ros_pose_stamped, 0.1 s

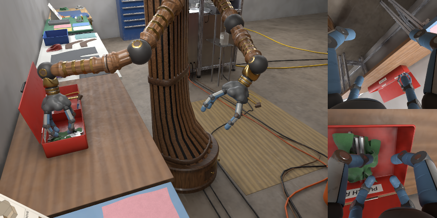R -239 -898 941, 18 -16 -97, 3 -99 16, 63, tips 0 -42 178, 40 0 178, 0 41 178, -40 0 178. L 407 -547 990, -44 -40 -81, 70 -72 -2, 160, tips 0 89 179, 90 0 179, 0 -90 179, -90 0 179. Base. Camera 643 -1505 1599, -41 76 -51, 89 46 -3
right_pose: {position: {x: -0.2387, y: -0.8982, z: 0.9413}, orientation: {x: 0.993, y: 0.021, z: 0.088, w: 0.081}}
right_gripper: {position: 0.0633}
right_thumb: {thumb_x: 0.0000, thumb_y: -0.0417, thumb_z: 0.1783}
right_index: {index_x: 0.0399, index_y: -0.0001, index_z: 0.1782}
right_middle: {middle_x: -0.0004, middle_y: 0.0412, middle_z: 0.1779}
right_ring: {ring_x: -0.0402, ring_y: 0.0002, ring_z: 0.1781}
left_pose: {position: {x: 0.4066, y: -0.5471, z: 0.9903}, orientation: {x: 0.880, y: 0.360, z: -0.291, w: 0.105}}
left_gripper: {position: 0.1597}
left_thumb: {thumb_x: 0.0000, thumb_y: 0.0894, thumb_z: 0.1785}
left_index: {index_x: 0.0896, index_y: 0.0001, index_z: 0.1789}
left_middle: {middle_x: 0.0000, middle_y: -0.0899, middle_z: 0.1787}
left_ring: {ring_x: -0.0901, ring_y: 0.0000, ring_z: 0.1791}
base: {forward: 0.0000, left: 0.0000, turn_left: 0.000}

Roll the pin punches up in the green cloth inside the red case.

right_pose: {position: {x: -0.2392, y: -0.8984, z: 0.9305}, orientation: {x: 0.989, y: 0.021, z: 0.108, w: 0.102}}
right_gripper: {position: 0.0628}
right_thumb: {thumb_x: 0.0000, thumb_y: -0.0404, thumb_z: 0.1776}
right_index: {index_x: 0.0385, index_y: -0.0001, index_z: 0.1775}
right_middle: {middle_x: -0.0004, middle_y: 0.0391, middle_z: 0.1772}
right_ring: {ring_x: -0.0388, ring_y: 0.0002, ring_z: 0.1774}
left_pose: {position: {x: 0.4067, y: -0.5470, z: 0.9902}, orientation: {x: 0.880, y: 0.360, z: -0.291, w: 0.106}}
left_gripper: {position: 0.1595}
left_thumb: {thumb_x: 0.0000, thumb_y: 0.0896, thumb_z: 0.1785}
left_index: {index_x: 0.0902, index_y: 0.0001, index_z: 0.1784}
left_middle: {middle_x: 0.0000, middle_y: -0.0894, middle_z: 0.1785}
left_ring: {ring_x: -0.0902, ring_y: 0.0000, ring_z: 0.1785}
base: {forward: -0.0001, left: 0.0000, turn_left: 0.000}
